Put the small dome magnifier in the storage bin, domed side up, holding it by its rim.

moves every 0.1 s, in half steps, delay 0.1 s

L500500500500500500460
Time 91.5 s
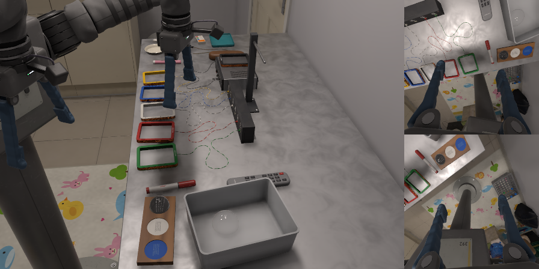C537 R424606383500600500468500405124e390562310 L483619448500600500469500405124e475571529

L499504494500500500460
L494508481500498500460
L487520458500496500460
L478532433500494500463
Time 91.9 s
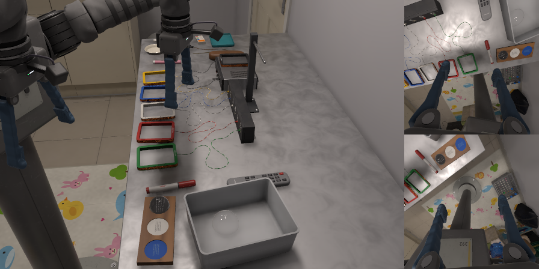C537 R424606383500600500468500405124e390562310 L483620446500600500469500405090e476572528

L471548410500492500500
L467560393500492500500
L464572387500490500500
L464580387498490500500
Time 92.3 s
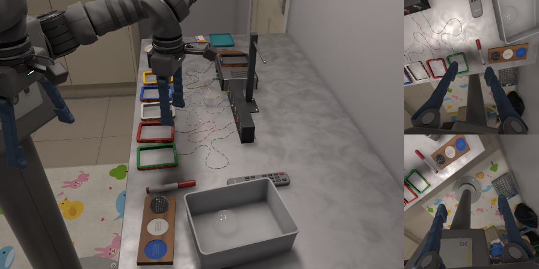C537 R424606383500600500468500405124e390562310 L479627432500600501473501404066e481573517

L463590391498490500500
L466598397498492500500
L471608410498492500500
L475616424498492500500e513578425
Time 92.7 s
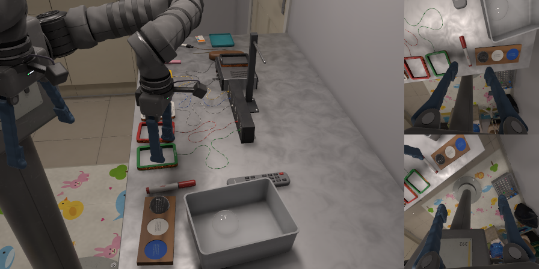C537 R424606383500600500468500405124e390562310 L473641415500600501478501402066e486580499

L481614443498490500500
L487606462498490500500
L493586479498492500500
L497562490498494500500
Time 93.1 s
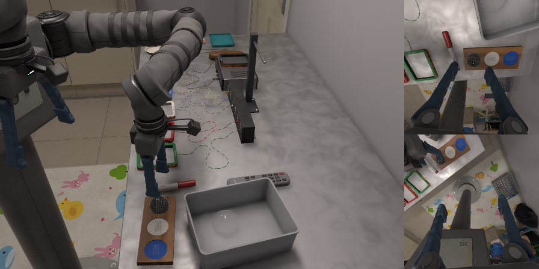C537 R424606383500600500468500405124e390562310 L470660406500600501484501401066e488593487

L499540496498496500500
hold
hold
hold
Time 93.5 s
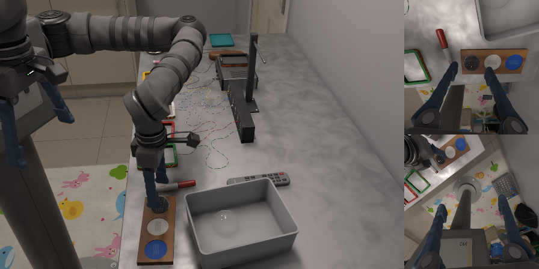C537 R424606383500600500468500405124e390562310 L470665405500600500486500401066e488596487

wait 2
L500508498
L500520498
L500538498
L500550498
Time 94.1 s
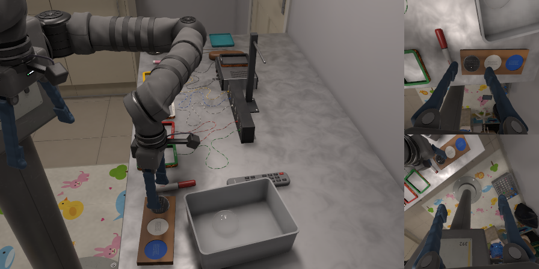C537 R424606383500600500468500405124e390562310 L470666405500600500486500401066e488597487

L500550500
L498540500
L500526500
L500516500
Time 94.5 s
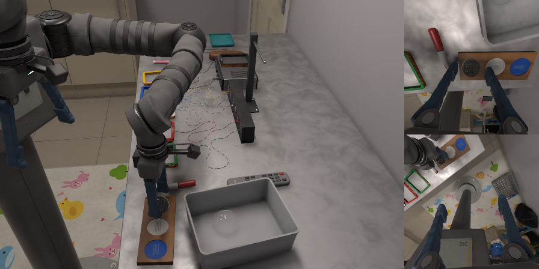C537 R424606383500600500468500405124e390562310 L470674405500600500486500401066e488601486

L500510500
hold
hold
hold
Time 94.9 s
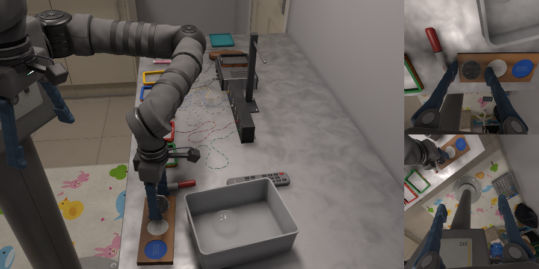C537 R424606383500600500468500405124e390562310 L470676405500600500486500401066e488603486

L500500500500500500460
L500500500500500500460
L500500500500500500460
hold
L500500500500500500460
L500500500500500500460
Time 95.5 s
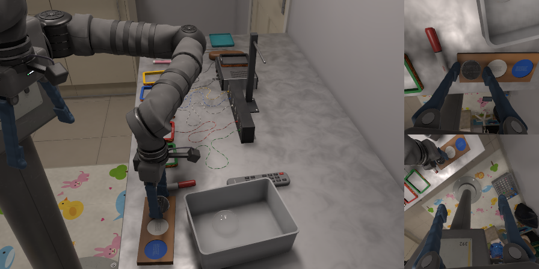C537 R424606383500600500468500405124e390562310 L470676405500600500486500401048e488603486

L500500500500500500490
L500500500500500500490
L500494500500500500490
L500482500
L500458500
L502430498e502462500
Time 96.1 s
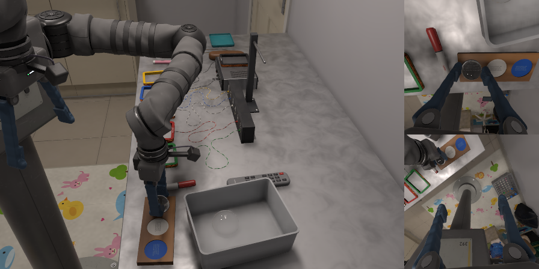C537 R424606383500600500468500405124e390562310 L470674405500600500486500401047e488602486

L515404496e500448500
L535388492
L566400484
L600434476
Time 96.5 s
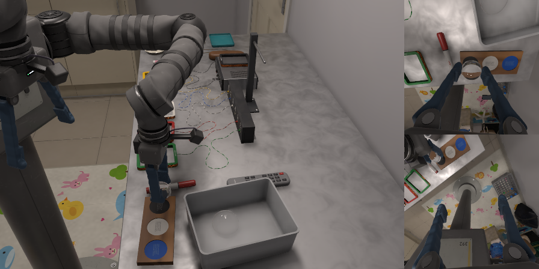C537 R424606383500600500468500405124e390562310 L473660404500600500486500401047e488595487

L626466471
L643488467
L649496468
L649498466
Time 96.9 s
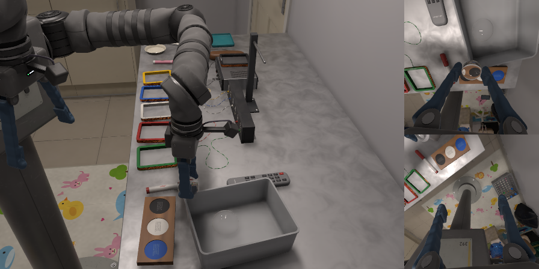C537 R424606383500600500468500405124e390562310 L492654400499600500486500401047e487588484

L649500468e492500435
L647500468
L637504470
L620510474
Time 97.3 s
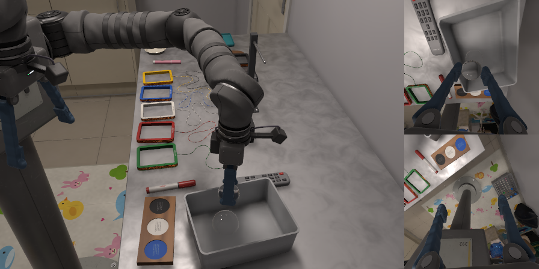C537 R424606383500600500468500405124e390562310 L515653394498600500486500401047e486587474

L593516479
L562522486
L535522492
hold
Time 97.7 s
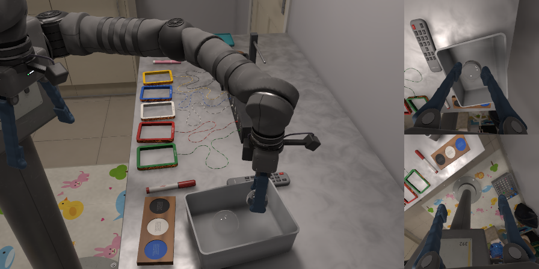C537 R424606383500600500468500405124e390562310 L530656391499600500486500401047e483589461

hold
hold
hold
L500512500
L500524500
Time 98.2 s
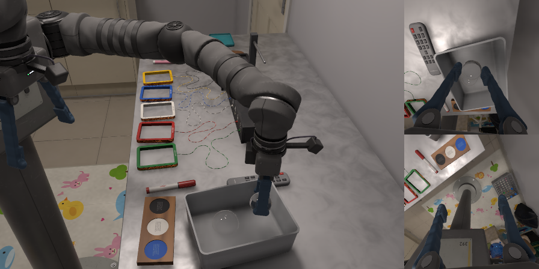C537 R424606383500600500468500405124e390562310 L531657391500600500486500401047e483590459

L500550500
L500572500
L500588500
L500588498
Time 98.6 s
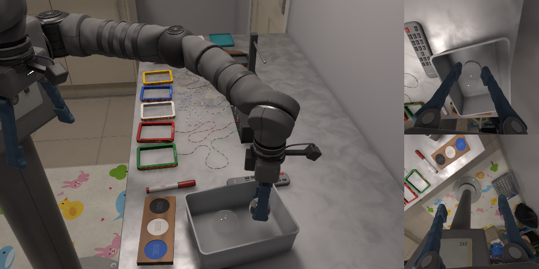C537 R424606383500600500468500405124e390562310 L531663391500600500486500401047e483593459

L500572498
L500552500
L500532500
L500520500
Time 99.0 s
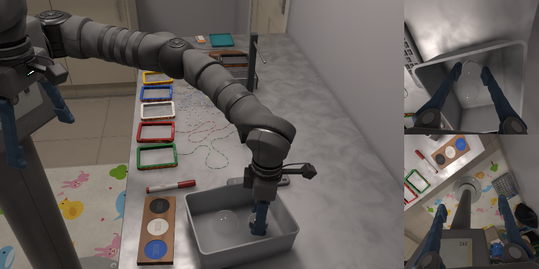C537 R424606383500600500468500405124e390562310 L531676391500600500486500401047e482600458

hold
hold
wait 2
L500502500500500500513
hold
